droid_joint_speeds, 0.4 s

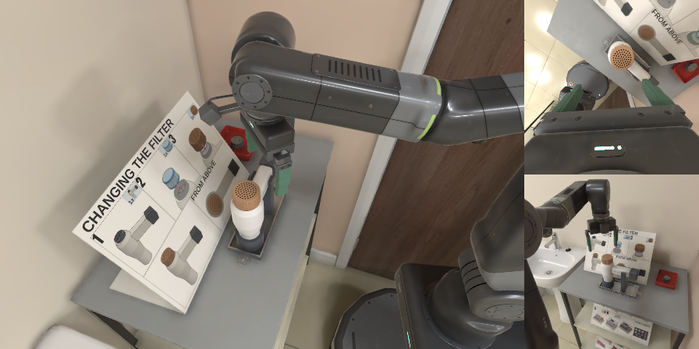R joints 3 21 61 0 98 146, 529 -90 1127, 0 0 -100, 51 -86 0, 110. Torso joints 350. Base. Camera 488 311 1558, 8 -66 -75, -99 -10 -2

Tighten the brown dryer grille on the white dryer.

[0.00, -0.04, 0.02, 0.00, 0.02, 0.00, 0.00, 0.000, 0.000, 0.000, 0.000]
